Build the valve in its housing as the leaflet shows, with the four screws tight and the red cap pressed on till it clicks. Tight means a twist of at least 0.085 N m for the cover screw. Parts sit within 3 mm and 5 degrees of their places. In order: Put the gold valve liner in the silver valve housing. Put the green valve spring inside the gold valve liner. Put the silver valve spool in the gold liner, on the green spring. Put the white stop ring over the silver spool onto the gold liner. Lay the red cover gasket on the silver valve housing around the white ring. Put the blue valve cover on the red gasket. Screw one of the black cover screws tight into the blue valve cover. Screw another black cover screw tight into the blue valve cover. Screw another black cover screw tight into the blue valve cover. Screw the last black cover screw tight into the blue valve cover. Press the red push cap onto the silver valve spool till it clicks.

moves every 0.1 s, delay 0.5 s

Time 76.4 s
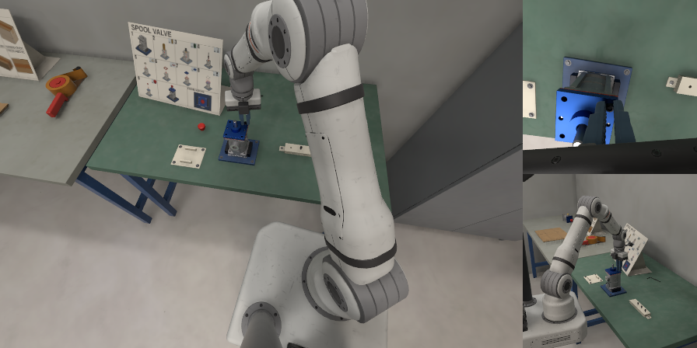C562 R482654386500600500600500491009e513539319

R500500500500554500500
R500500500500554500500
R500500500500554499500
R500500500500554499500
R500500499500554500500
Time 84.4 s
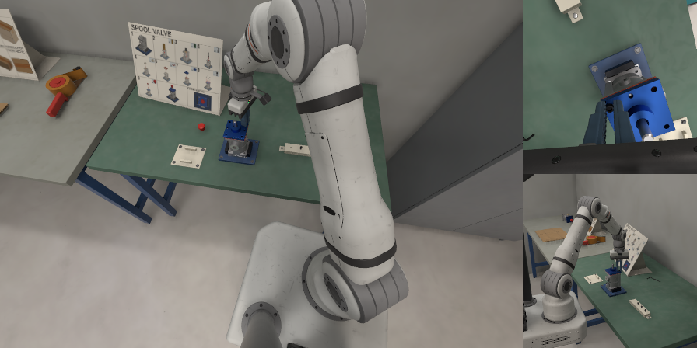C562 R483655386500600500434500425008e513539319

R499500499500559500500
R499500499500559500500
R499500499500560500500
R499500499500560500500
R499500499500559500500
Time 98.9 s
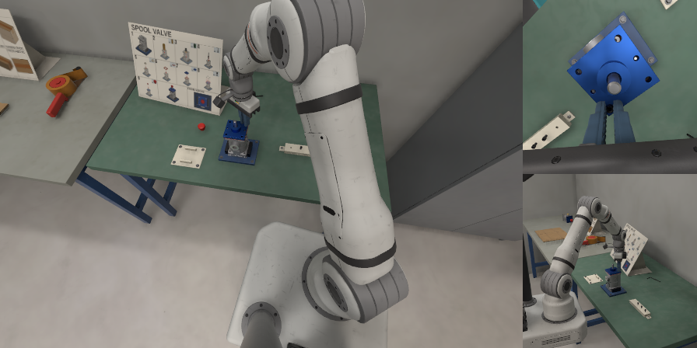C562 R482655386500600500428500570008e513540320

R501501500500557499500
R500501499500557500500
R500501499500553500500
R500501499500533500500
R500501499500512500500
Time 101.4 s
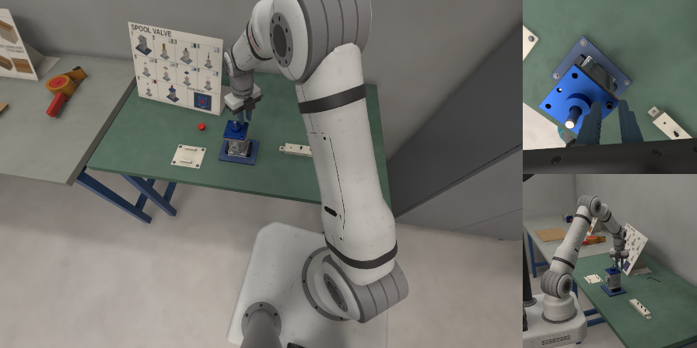C562 R483650386500600501577500564020e516536317

R530517495500460499500
R529517496500460499500
R528518497500460499500
R527519497501459499500
R527520497501459499500
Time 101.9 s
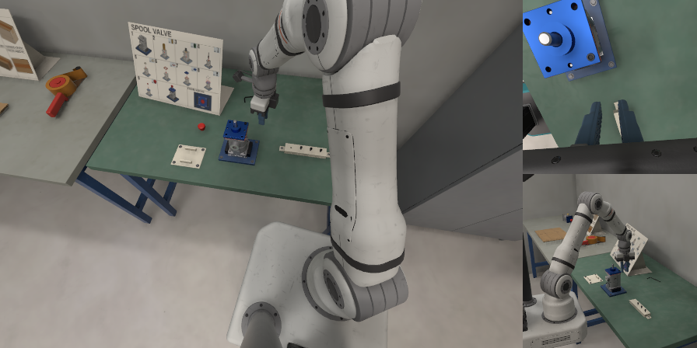C562 R502652384499600503522497598020e524533316

R527521496500460498500
R529522496499460498500
R531525496499460499500
R532531496499462499500
R531534496498467499500
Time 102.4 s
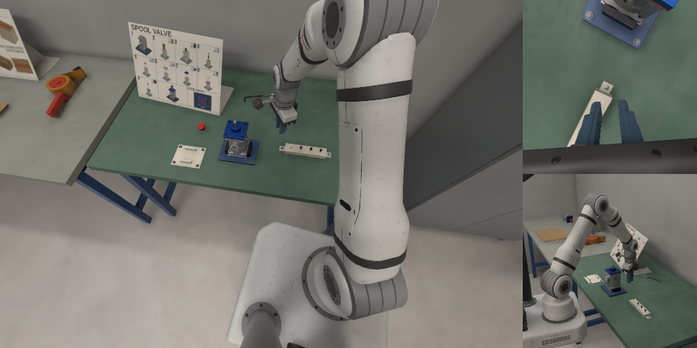C562 R518662383499600504448496586020e531535320

R520529497498480499500
R507522499499492500500
R500511499
R500504499
hold
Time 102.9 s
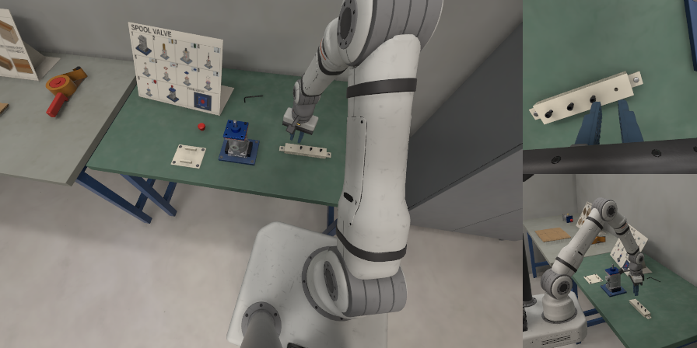C562 R534676381500600502405499530020e539543329

R500499500
R500499500500500500480
hold
R500500500
hold
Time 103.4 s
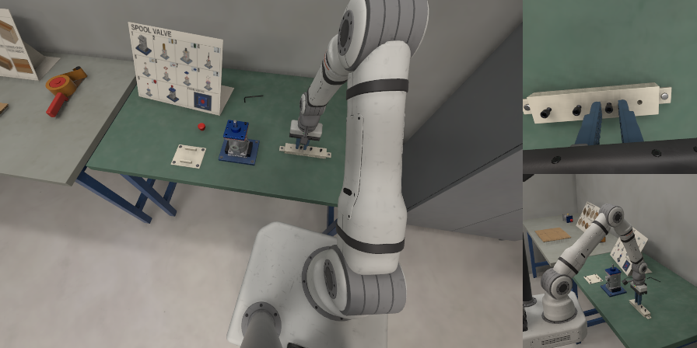C562 R538685380500600500402500517020e540547332

hold
hold
R500498500
R500492500
R499483499500498500500
R495469499500489500500
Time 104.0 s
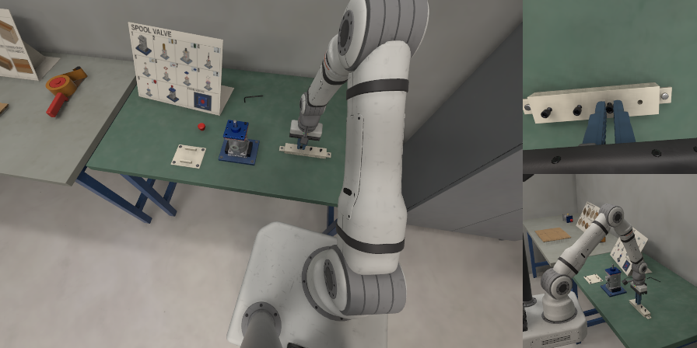C562 R538684380500600500402500517008e540547332

R490457499500478500500
R483457499500469500500
R477463498500464500500
R474469498499462500500
R473474498499462500500
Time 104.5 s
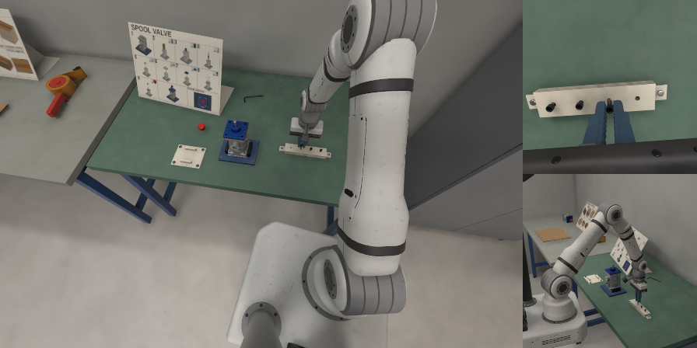C562 R537677380500600500401500511008e539542328

R472478498500462500500
R472481498500461501500
R472483498500461501500
R472484498500462500500
R472486498500462500500
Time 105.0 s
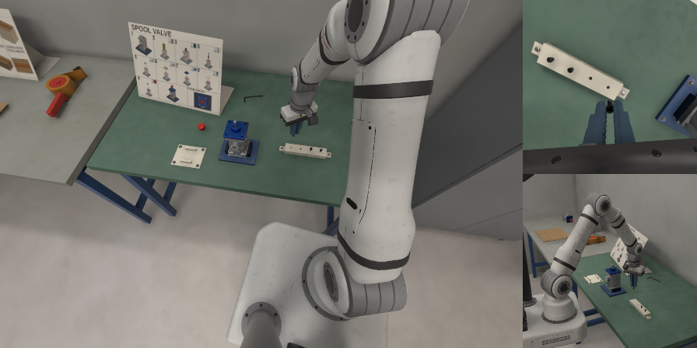C562 R525658379500600500415500448008e534532316

R472487498499462501500
R471488498499462501500
R470489498500461500500
R469490497500461500500
R469491497500462501500
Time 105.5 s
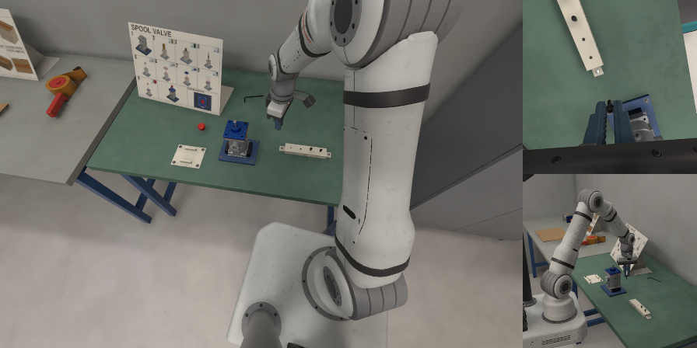C562 R509648378500600501472501404008e528528311

R468492497500462501500
R466493497500462501500
R464495497500461500500
R462499497499462500500
R460506497499463501500
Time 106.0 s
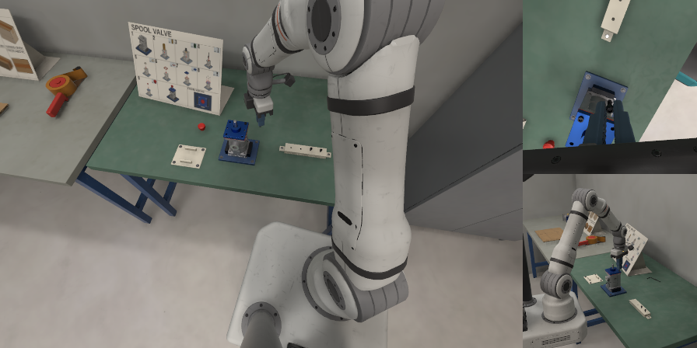C562 R493642376500600500543500410008e521528308

R461512497500466501500
R474516498500476501500
R489516499500487500500
R498510499
R500504499500499501500
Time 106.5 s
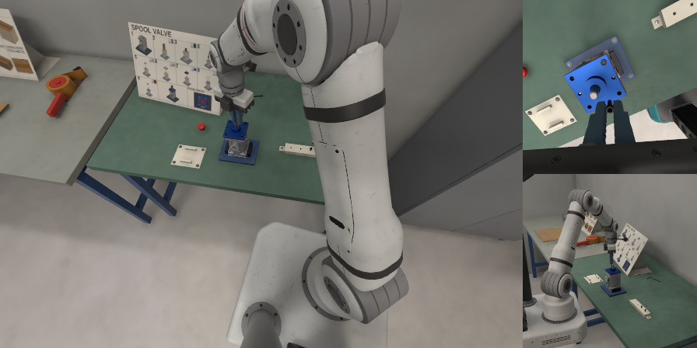C562 R473641375500600499592500460008e512532308

R500500500
hold
hold
hold
R500500500
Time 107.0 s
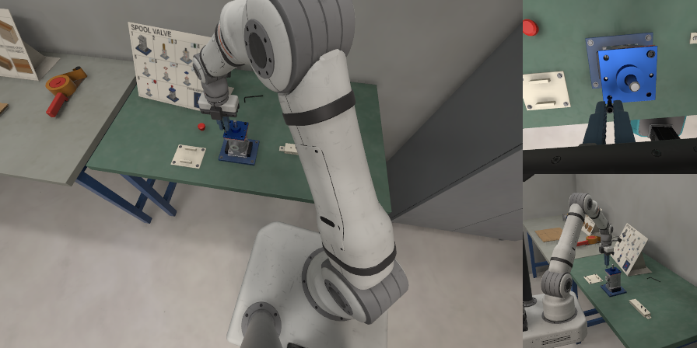C562 R466648374500600500599500483008e507536311

R500502500
R500504501
R500505500
R501505500
R501505500
R500505500
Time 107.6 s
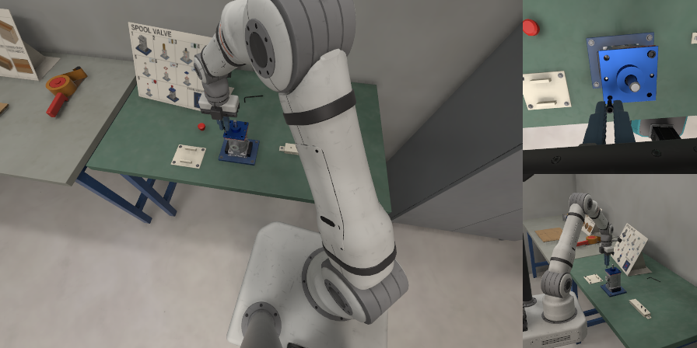C562 R466648374499600500599501483008e507536311

R500506500
R500506500
R500505500
R500505500
R500505499
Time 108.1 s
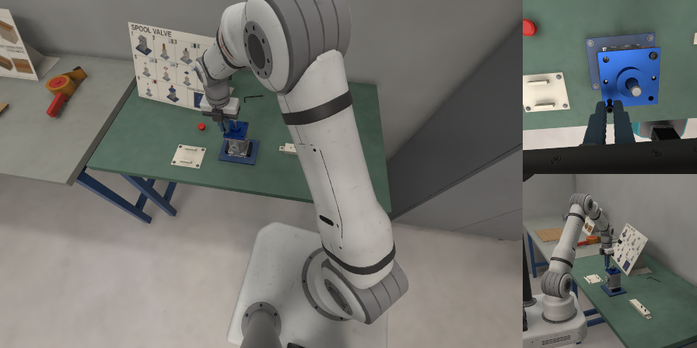C562 R466651374499600499599500483008e506537312

R500505499
R500504500
R500500500
hold
hold
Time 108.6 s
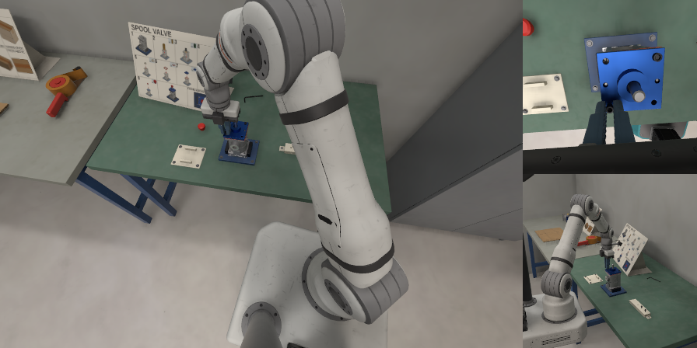C562 R466654374500600499599500483008e505538313

hold
hold
hold
R500500500500524500500
R499500500500549500500
R499500500500559499500
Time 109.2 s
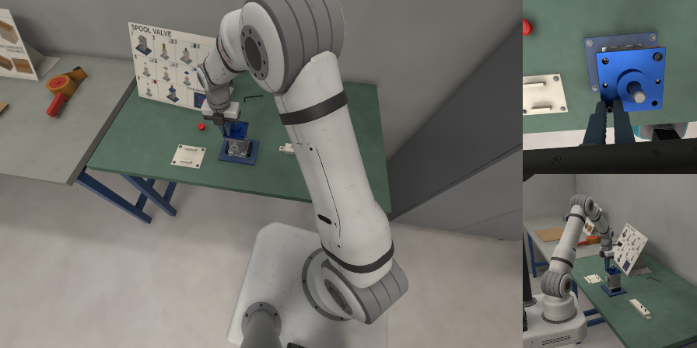C562 R466654374499600500599500483008e505538313

R499500500500559499500
R499500500500559499500
R499500500500559500500
R499500500500559500500
R499500500500559499500
